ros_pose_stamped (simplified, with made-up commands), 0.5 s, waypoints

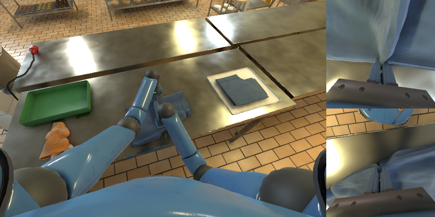R 427 -7 32, 7 2 -100, -35 94 0, 8. L 642 60 33, 4 1 -100, -30 95 -1, 9. Base. Head 0 57. Camera 101 0 759, 54 0 -84, 0 -100 0
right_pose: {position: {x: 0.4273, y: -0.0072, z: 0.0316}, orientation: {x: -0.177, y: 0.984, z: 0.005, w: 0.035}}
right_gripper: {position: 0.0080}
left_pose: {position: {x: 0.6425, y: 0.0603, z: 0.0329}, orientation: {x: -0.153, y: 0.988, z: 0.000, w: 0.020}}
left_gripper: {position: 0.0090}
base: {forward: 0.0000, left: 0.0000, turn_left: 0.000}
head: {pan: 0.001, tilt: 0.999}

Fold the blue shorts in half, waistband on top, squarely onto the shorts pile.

right_pose: {position: {x: 0.4275, y: -0.0072, z: 0.0847}, orientation: {x: -0.178, y: 0.983, z: 0.003, w: 0.036}}
right_gripper: {position: 0.0059}
left_pose: {position: {x: 0.6426, y: 0.0606, z: 0.0855}, orientation: {x: -0.150, y: 0.988, z: 0.004, w: 0.020}}
left_gripper: {position: 0.0043}
base: {forward: -0.0001, left: -0.0006, turn_left: 0.000}
head: {pan: 0.000, tilt: 0.999}
